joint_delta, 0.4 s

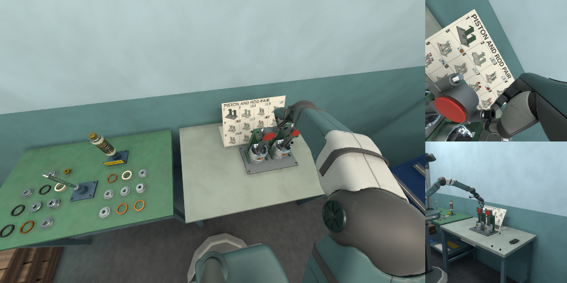R joints -65 39 74 26 -29, 366 639 314, 31 -1 -95, 5 100 0, 9, tips 15 30 125, 15 63 126, 7 45 63. Torso joints 701. Base. Head 79 55. Camera -46 244 841, 11 56 -82, 98 -19 0

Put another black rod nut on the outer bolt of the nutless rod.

Rt500500499i500501499m500499509 B500500500
